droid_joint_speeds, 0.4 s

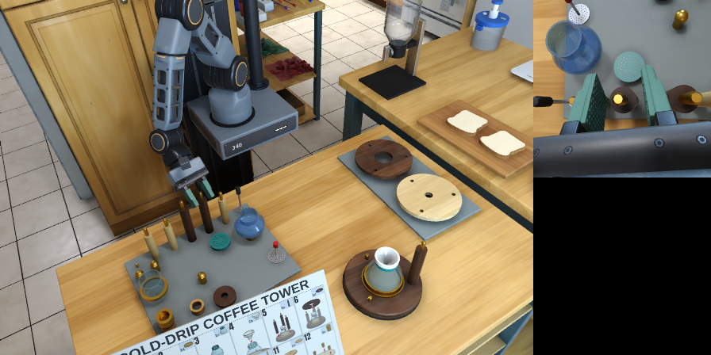R joints 55 25 130 94 43 33, 398 -259 1012, 76 11 -64, 14 -99 0, 39. Torso joints 592. Base. Camera 1201 -455 1837, -65 32 -69, 50 86 -7

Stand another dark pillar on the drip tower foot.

[0.00, 0.10, -0.01, 0.10, 0.01, -0.13, 1.00, 0.000, 0.000, 0.000, 0.000]
